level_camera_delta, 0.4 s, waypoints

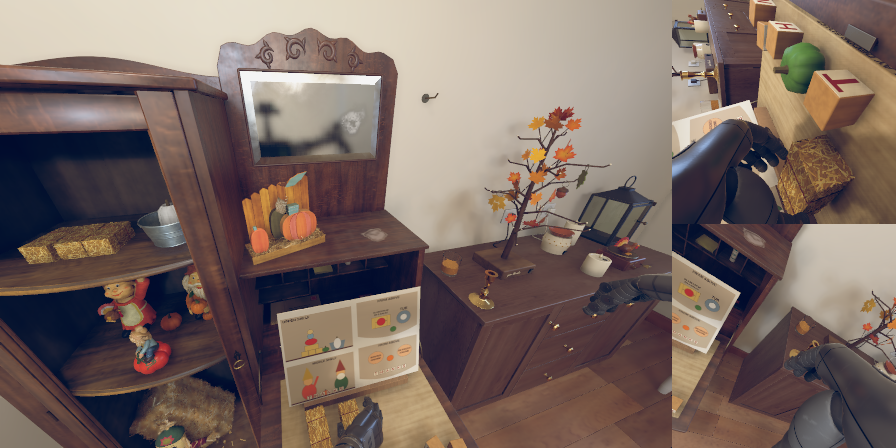R 417 281 203, 0 100 0, -7 0 100, 96, tips 15 -12 123, 21 106 124, 4 106 125, -13 107 122, -28 104 102. L 46 710 288, -29 70 65, -94 -9 -32, 59, tips 15 -10 125, 21 -84 126, 4 -84 126, -12 -84 122, -27 -86 109. Base. Camera 768, 0 45 90, 100 0 0

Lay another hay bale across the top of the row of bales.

R499500500500500500500 L494509494500500500501t500500500r500500500 B500500500
